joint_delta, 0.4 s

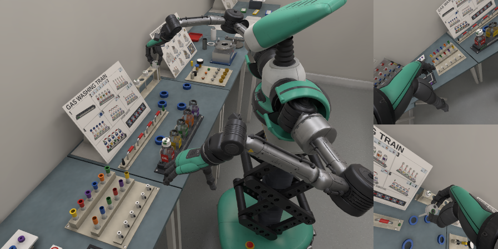R joints 124 67 -103 105 68 -83 67, 551 -345 268, 1 -1 -100, 87 -50 1, 23, tips 15 24 124, 24 63 126, 6 62 125, -10 43 56, -22 42 51. L joints 109 107 -75 116 105 -79 -8, 377 432 298, -1 0 -100, -94 34 1, 96, tips 15 12 123, 21 -106 124, 4 -106 125, -13 -107 122, -28 -104 102. Torso joints 237. Base. Camera 375 967 908, 2 -79 -62, -100 -1 -2

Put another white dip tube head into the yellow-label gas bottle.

R488340517535532317836485t501513497i499493498m501495498r500500500l500500500 L500500499500500501500500 B500500500
